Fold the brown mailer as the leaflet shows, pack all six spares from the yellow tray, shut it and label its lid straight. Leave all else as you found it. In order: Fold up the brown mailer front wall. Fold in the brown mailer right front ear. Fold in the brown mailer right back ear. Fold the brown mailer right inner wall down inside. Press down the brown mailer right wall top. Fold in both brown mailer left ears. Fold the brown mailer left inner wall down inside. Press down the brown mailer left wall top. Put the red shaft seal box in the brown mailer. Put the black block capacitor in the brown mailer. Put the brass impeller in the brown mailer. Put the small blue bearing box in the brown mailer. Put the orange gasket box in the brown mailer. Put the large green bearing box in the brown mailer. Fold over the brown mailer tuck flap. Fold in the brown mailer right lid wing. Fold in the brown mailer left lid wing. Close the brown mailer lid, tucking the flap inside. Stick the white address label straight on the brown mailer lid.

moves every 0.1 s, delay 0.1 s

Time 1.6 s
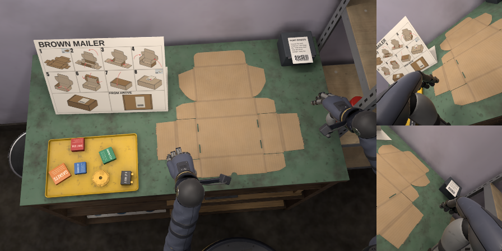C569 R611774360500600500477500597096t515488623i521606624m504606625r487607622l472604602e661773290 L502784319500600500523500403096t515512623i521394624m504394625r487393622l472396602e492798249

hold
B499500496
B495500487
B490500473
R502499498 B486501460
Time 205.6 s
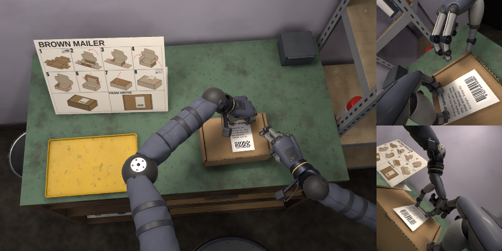C569 R574785346473583548458445572072t515503625i524591625m507591625r490540566l479539559e669769270 L548795366500600500402500480037t515481625i524428626m506429625r490460566l479461560e471735307

R545474524485504493500t500485499 L499495491t500501500
R544474523485505493500t500491499i499504500 L502496479t501497500i500501500m501499500
R531481515489504495500i500504499 L502503479t501496499m500502499
R512492505i500504499 L501509489m500503499
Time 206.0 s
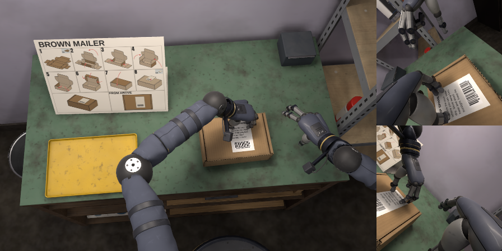C569 R591776355484593533458463583096t515488623i524603625m507606625r490540566l479539559e676754275 L549794361500600500402499480039t515481625i524428626m506425626r490460566l479461560e468734306

R501500501499500499500 L500505497
L499495499e499493501
L500494491i500499499
L502496479
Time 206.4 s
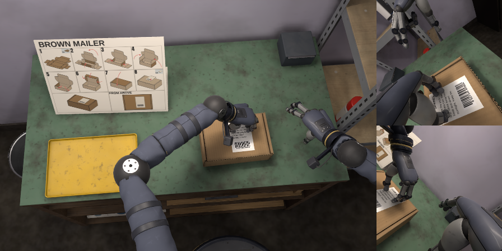C569 R592775355485594531458466584096t515488623i524606624m507606625r490540566l479539559e677751276 L549794359500600500402500480035t515478624i524428626m506428625r490460566l479461560e466734306

R500499499 L502503479
L501510489
L501506498
L501494500
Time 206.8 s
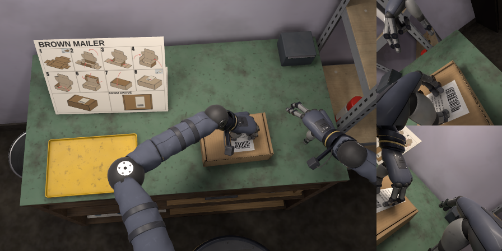C569 R592775355485594531458466584096t515488623i524606624m507606625r490540566l479539559e677751276 L549796352500600500402500480035t515478624i524428625m506429625r490460566l479461560e463733304

L501492491
L502495479
L502504479e493496497
L501511490e498500499
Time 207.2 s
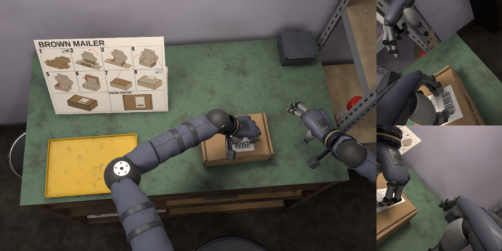C569 R592775355485594531458466584096t515488623i524606624m507606625r490540566l479539559e677751276 L550794346500600500402499480035t515478624i524428625m506428625r490460566l479461560e460731303

L500510498
L500505500
hold
Lm500499501
hold
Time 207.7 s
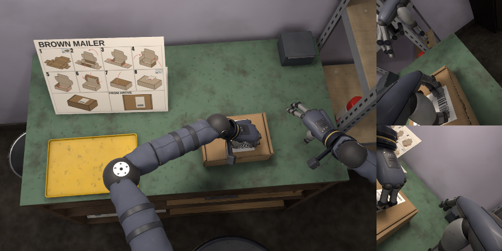C569 R592775355485594531458466584096t515488623i524606624m507606625r490540566l479539559e677751276 L550796345500600500402500480035t515479625i524428625m506429625r490460566l479461560e460731303

hold
Lm500499502
Lt499500501
Lm501498502
Li500500501
L499502500t499499500
L499491500m500497501
L495479498500499500500t500505500i500496500m500492501
L479474495501494498500t500514500i500487500m500486500
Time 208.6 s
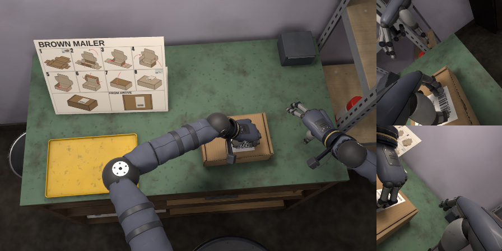C569 R592775355485594531458466584096t515488623i524606624m507606625r490540566l479539559e677751276 L549792345500600500402500479038t514479625i524427626m507425626r490460566l479461560e458729303

L464477491501489496500t501521500i500480500m500481499
L458479490502487496500t500525500i500476500m500477499e458485471
L458479490502487496500t500522498i500482499m500480499e460485468
L459479491501487496500e462489465
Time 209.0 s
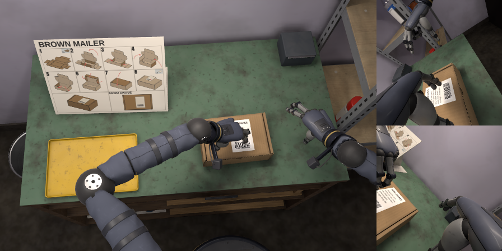C569 R592775355485594531458466584096t515488623i524606624m507606625r490540566l479539559e677751276 L533782341505600504408506462093t515507625i524399626m507399626r490460566l479461560e441723291

L460480490501487496500i500495498e466492463
L459479490502487496500
L464482491501488496500
L479490495500493498500
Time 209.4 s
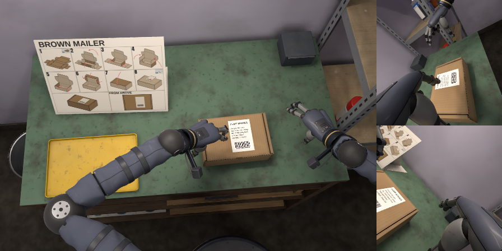C569 R592775355485594531458466584096t515488623i524606624m507606625r490540566l479539559e677751276 L516773337511599507417513445096t515512623i524398626m507394625r490460566l479461560e427720274

hold
hold
hold
hold
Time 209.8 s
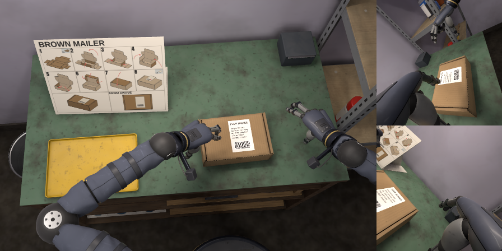C569 R592775355485594531458466584096t515488623i524606624m507606625r490540566l479539559e677751276 L515773337511599507418513444096t515512623i524398626m507394625r490460566l479461560e426720273

hold
hold
L500500500
hold
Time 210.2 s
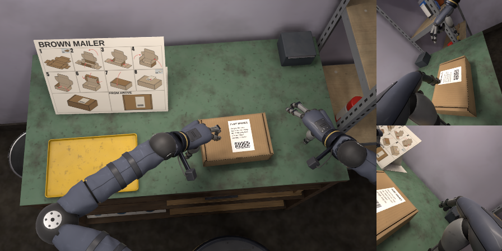C569 R592775355485594531458466584096t515488623i524606624m507606625r490540566l479539559e677751276 L515773337511599507418513444096t515512623i524398626m507394625r490460566l479461560e426720273

hold
hold
hold
hold
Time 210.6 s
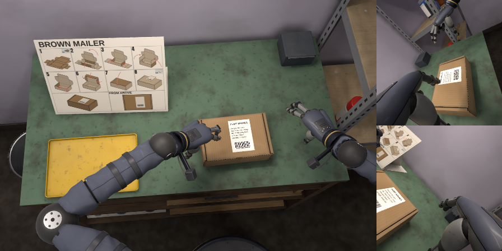C569 R592775355485594531458466584096t515488623i524606624m507606625r490540566l479539559e677751276 L515773337511599507418513444096t515512623i524398626m507394625r490460566l479461560e426720273

hold
hold
hold
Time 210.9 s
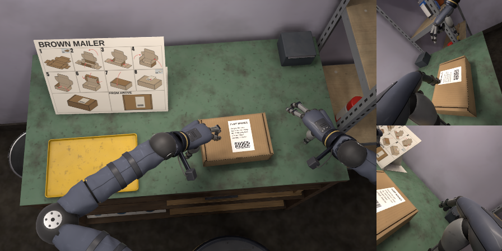C569 R592775355485594531458466584096t515488623i524606624m507606625r490540566l479539559e677751276 L515773337511599507418513444096t515512623i524398626m507394625r490460566l479461560e426720273

hold
hold
hold
hold
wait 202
done
